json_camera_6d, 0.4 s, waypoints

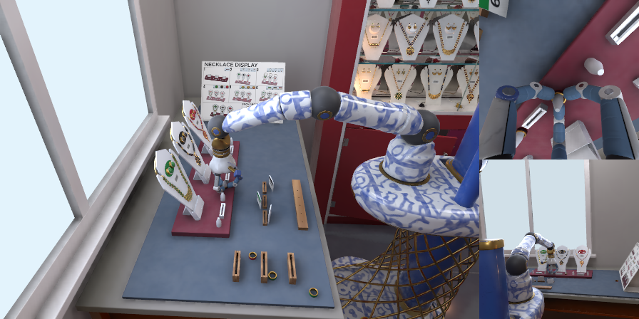R -55 103 1139, 4 83 56, -99 9 -7, 17, tips 0 -17 131, 14 8 131, -15 8 132. Base. Camera 1602, -1 -84 -55
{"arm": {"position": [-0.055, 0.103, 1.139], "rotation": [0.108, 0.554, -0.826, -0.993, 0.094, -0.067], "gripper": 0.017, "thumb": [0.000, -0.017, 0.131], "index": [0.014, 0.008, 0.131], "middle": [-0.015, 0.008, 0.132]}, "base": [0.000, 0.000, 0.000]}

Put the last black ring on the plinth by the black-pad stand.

{"arm": {"position": [-0.055, 0.103, 1.139], "rotation": [0.108, 0.554, -0.826, -0.993, 0.093, -0.068], "gripper": 0.015, "thumb": [0.000, -0.017, 0.131], "index": [0.014, 0.007, 0.131], "middle": [-0.014, 0.008, 0.131]}, "base": [0.000, 0.000, 0.000]}
